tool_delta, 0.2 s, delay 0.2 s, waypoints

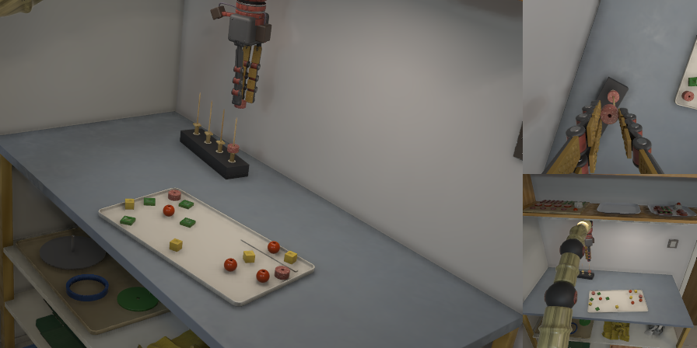R 16 502 1586, 1 100 0, -46 0 -89, 24. Base. Camera 691, 5 40 92, 99 -12 0

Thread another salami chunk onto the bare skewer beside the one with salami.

R459479493500500500488 B500501500
